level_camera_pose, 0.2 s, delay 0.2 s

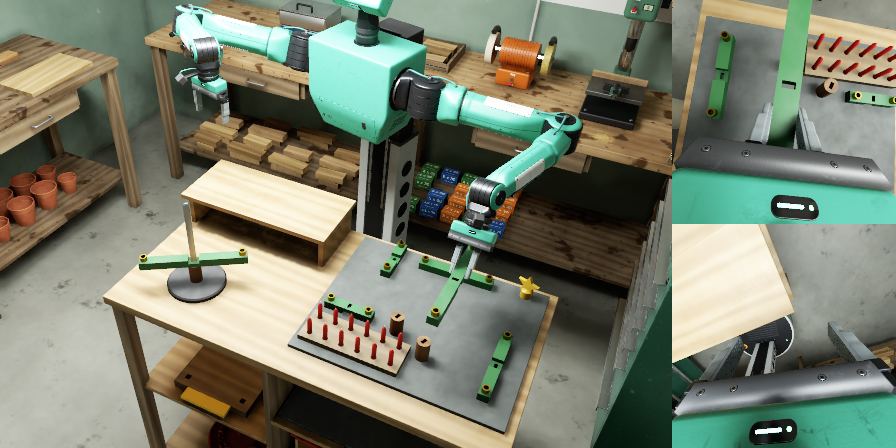R -362 1002 1800, 0 100 0, -77 0 64, 110. L 342 1116 1215, -28 82 -50, -88 -1 48, 30. Base. Camera 1319, 1 62 78, 100 -2 0
R410751700500600500423500564110 L586779554472582450412499548030 B500500500

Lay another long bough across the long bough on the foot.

R409751700500600500423500564110 L562772559476582448409499541020
